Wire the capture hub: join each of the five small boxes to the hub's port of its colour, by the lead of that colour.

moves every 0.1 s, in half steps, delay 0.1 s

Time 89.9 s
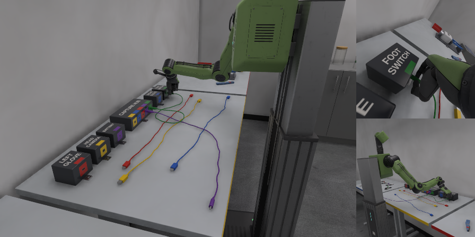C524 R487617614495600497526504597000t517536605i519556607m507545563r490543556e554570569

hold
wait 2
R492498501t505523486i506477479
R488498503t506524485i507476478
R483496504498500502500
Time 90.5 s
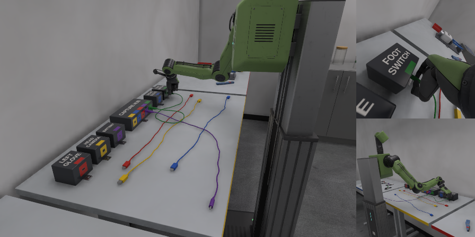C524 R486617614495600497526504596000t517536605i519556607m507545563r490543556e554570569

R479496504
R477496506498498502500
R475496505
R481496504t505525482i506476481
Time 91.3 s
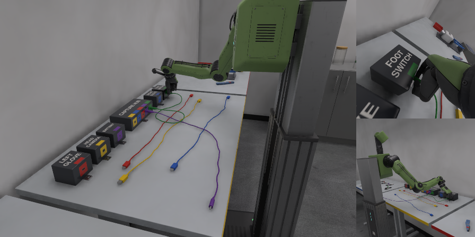C524 R485617614495600496526505596000t515537605i519556607m507545563r490543556e551570569

R504500500
R508500499502498498500t504519488i504480486
Rt501507496i502492496
Rt499499500i499500500
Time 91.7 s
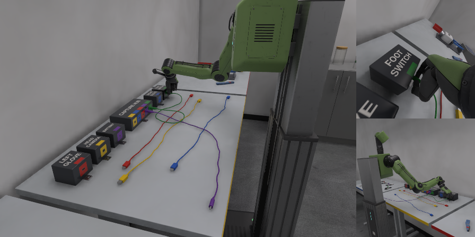C524 R485617614495600498526504597000t517537605i519556607m507545563r490543556e553570569

R504502498t499498500i499502500
Rt499497500i499503500
Rt499496501i500503500
R502500500t500495501i499505500m500499505r500498504
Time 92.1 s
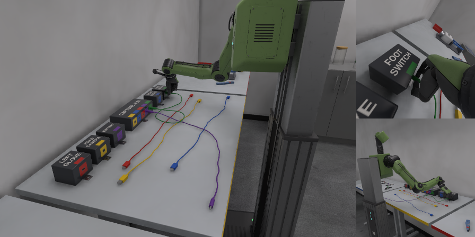C524 R486617614495600498525504597003t516534605i518560608m507545563r490543556e553570569

Rt501496501m500498507r500497506
Rt502499500i500502500m500498508r500497507
Rm500500506r500499506
Rm500501504
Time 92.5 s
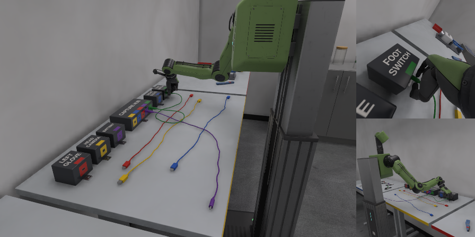C524 R486617614495600498525504597008t517530606i518564608m507543571r490540562e554570569

R509500495502500500500
R517500494m500500502r500500501
R515500494502502498500
hold
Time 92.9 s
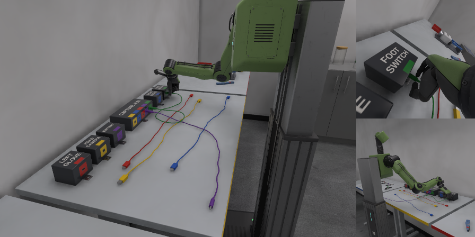C524 R488617614495600499526502597008t517531606i518564608m507543574r490540565e556570569

R500500500
hold
hold
hold
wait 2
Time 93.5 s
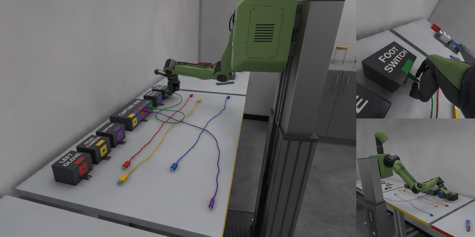C524 R489617614496600499526502596008t517531606i518564608m507543574r490540566e556570569

R500486498
R502470498502500498500
R506452499504504498500
R510444501504512498500
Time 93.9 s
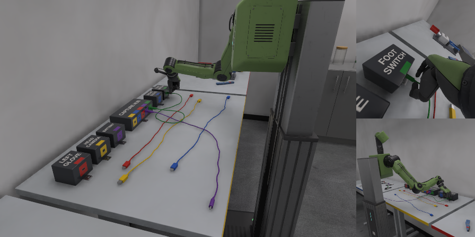C524 R489613613497600500526501596008t517531606i518564608m507543574r490540566e556570570

R512454501502520498500
R514472504502526500500
R515484506500530500500
R515486506500530500500
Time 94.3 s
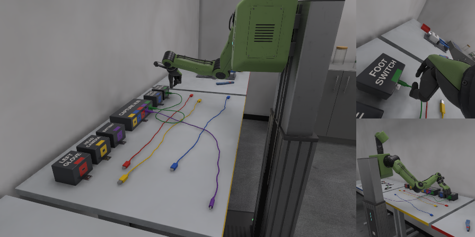C524 R491605614497600503541499591008t517531606i518564608m507543574r490540566e555568572

R512488503500524500500
R510490501502518500500
R506494501502510500500
R502498500500504500500
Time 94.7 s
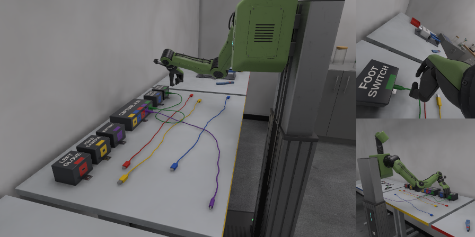C524 R494603615497600503555499584008t517531606i518564608m507543574r490540566e552566573

hold
hold
hold
Rt500497505i499504506m499500504
Rt500486514i500517515m498504522
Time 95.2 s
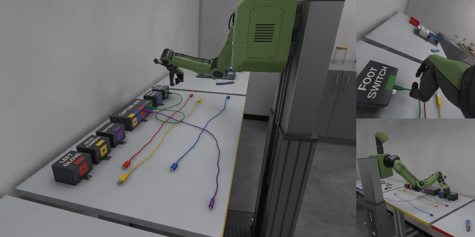C524 R494603615497600503556499583008t517531606i518564608m507543574r490540566e552566573

Rt501471518i501533517m498527543
Rt499467513i503535509m500552545
Rt498471504i504521502m501557529
Ri505510498m501540508
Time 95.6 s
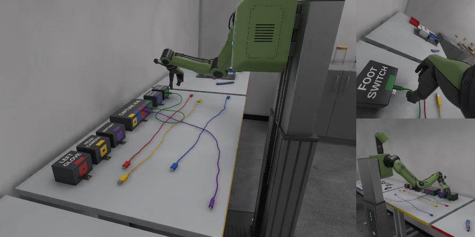C524 R494603615497600503555499583061t518505625i519596626m505565617r490540566e552566573

Rt498492498m501518500
Rt499497499
hold
Rt500503501i500493501m500496500
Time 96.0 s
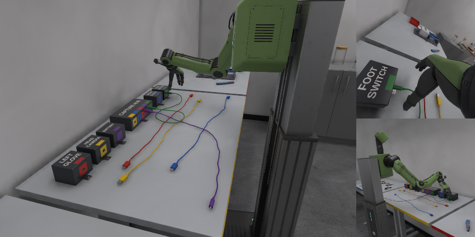C524 R494603615497600503555499583096t515488623i524606624m506606626r490540566e552566573

R500498500502498500500t500511501i500484501m500489499
R502494500502498502500t500511501i500485501m500489500
Rt500512500i500488500m500488500
Rt500511500i500488500m500488500
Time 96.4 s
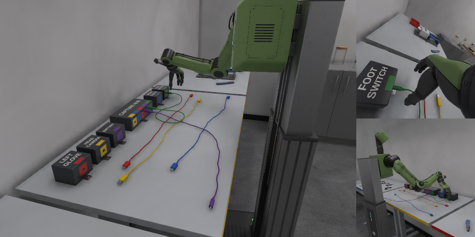C524 R494602615497600504555498584079t515498624i524590625m506595625r490540566e553566573

R498500500500500500500t500512500i500488500m500488500
Rt500513500i500488500m500488500
Rt500511500i500488500m500488500
R500500498t500511500i500495500m500488500
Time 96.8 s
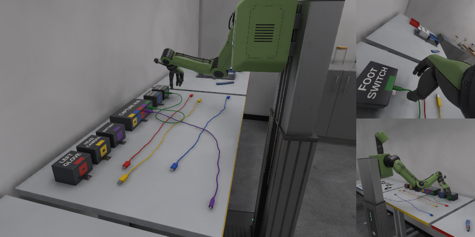C524 R494602615496600504555498584051t515513624i524576625m506581625r490540566e553566573

Rt500510500i500495500m500495500
Rt500508500m500495500 B500500498
Rt500503500m500497500 B500500487
Ri500498500m500498500 B500500469
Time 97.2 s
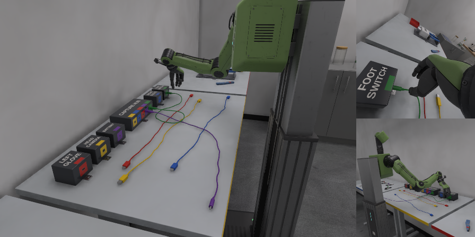C524 R494602615496600504555498584032t515524625i524570625m506572625r490540566e553566573

R502500502t501511497i499493498m500493498r500500499 B500500450
R504500502t500501500i500499500m500499500r500500501 B499500439
Ri500501500 B499500434
Rr500500501 B499500437
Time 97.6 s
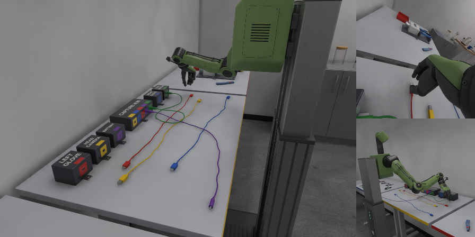C524 R516602626497600505566498575023t515528624i523566625m506567625r490540566e565566576

R500498498 B500500447
B500500464
B500500483
R498500500
